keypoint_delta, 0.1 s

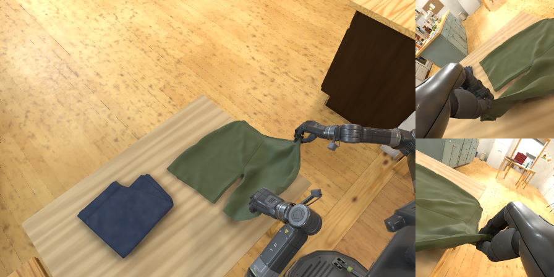R 381 1099 685, -40 92 2, -67 -31 67, 0, tips 14 37 124, 21 49 125, 5 48 125, -13 47 122, -28 49 109. L 178 994 359, -13 98 12, 69 17 -70, 0, tips 15 -44 124, 22 -52 126, 4 -51 124, -13 -47 122, -28 -49 109. Base. Camera 1965, 0 85 53, 100 1 0

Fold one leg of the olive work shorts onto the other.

R486487505513503503511504502t507543474i496475486m500487493r500500500l500500500 L494486506501499498500499496t507459474i496527486m502509496r500500500l500500500 B500500500
